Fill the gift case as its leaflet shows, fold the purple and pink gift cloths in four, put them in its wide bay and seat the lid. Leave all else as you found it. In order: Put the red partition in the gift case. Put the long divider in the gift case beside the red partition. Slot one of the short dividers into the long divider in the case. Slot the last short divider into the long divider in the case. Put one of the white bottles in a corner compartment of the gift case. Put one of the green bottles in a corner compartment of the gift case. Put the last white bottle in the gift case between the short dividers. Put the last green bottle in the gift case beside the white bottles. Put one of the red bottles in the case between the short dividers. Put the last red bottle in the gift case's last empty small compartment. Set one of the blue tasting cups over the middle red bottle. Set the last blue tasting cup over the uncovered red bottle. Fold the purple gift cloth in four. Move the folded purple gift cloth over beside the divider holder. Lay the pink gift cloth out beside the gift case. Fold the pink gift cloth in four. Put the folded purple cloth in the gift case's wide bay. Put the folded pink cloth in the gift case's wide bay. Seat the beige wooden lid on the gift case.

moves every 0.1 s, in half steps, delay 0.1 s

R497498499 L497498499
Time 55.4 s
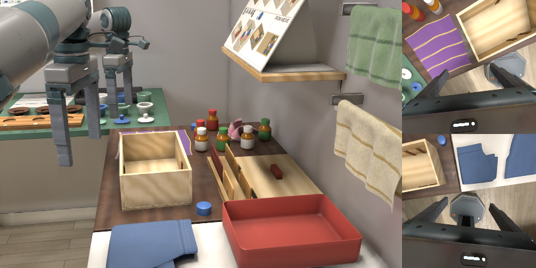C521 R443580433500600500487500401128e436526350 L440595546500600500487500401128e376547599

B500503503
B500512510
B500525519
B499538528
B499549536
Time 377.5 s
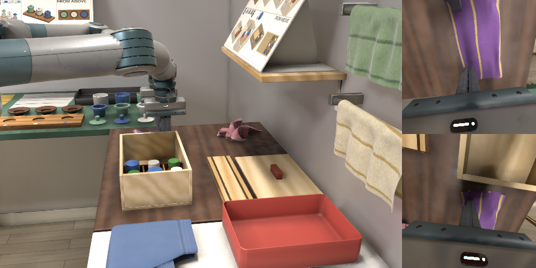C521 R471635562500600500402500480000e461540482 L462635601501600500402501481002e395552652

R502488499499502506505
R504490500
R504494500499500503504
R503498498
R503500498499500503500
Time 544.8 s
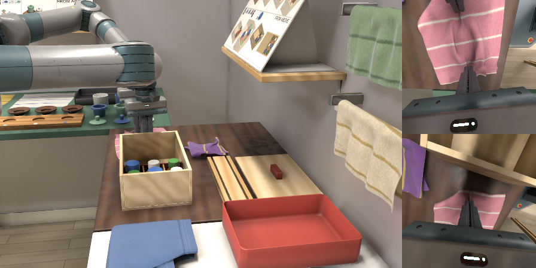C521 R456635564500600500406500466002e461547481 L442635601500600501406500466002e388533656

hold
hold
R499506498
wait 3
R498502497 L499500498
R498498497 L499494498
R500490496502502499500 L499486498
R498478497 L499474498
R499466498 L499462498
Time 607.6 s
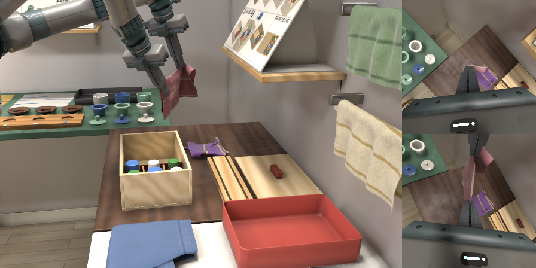C521 R472587564533586540589486458002e438475471 L483572594525594523590486458002e408522639

R498528485478486518500e562574478 L493554497480486517500
R499528487480486517500e563584477 L493552500482486516500
R499526487480486517500e559584484 L494550499481488514500
R501526487481488514500e548576493 L494548499481488514500
R501524490482488513500e540570503 L493546497482488513500
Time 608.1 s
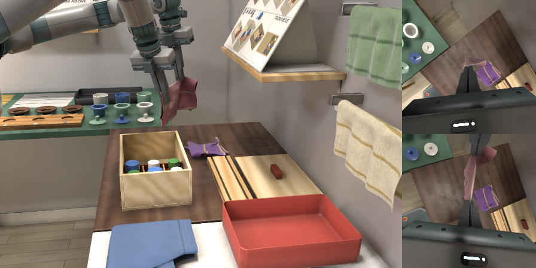C521 R473592561519594529594491468002e448487467 L482583594513599511594491468002e409529640

R502524492484488512500e533566508 L494544499484490512500
R503522493484490512500e530564510 L494544499484490512500
R505522492486490511500 L496540498486490511500
R503520493486492511500 L495538496486490511500
R501518494488492510500e516548518 L496534498489492509500
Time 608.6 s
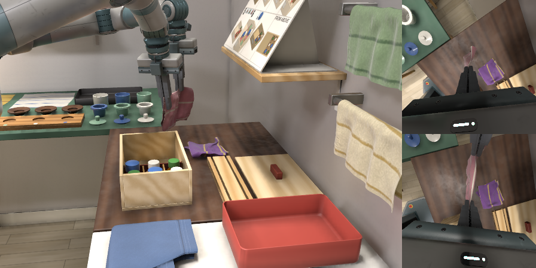C521 R473597560508598520597497476002e455499468 L481592594504600501597497476002e409535641

R501516494489492509500e517552515 L494530499489492509500
Re514542510 L496520498
R500506496
L498502497
hold
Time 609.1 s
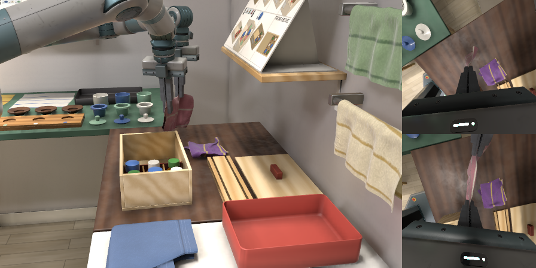C521 R474600560503599514598500480002e457507470 L481597594499600495598500480002e409539641

hold
hold
R499498498
hold
hold
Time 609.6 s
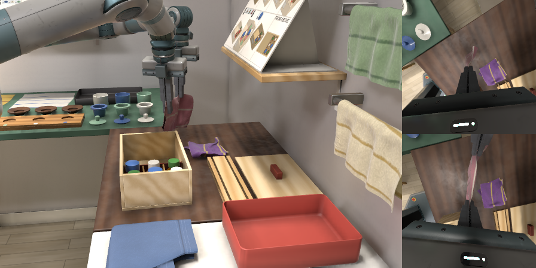C521 R474600560503599514598500480002e457507470 L481597594499600495598500480002e409539641

hold
hold
hold
hold
hold
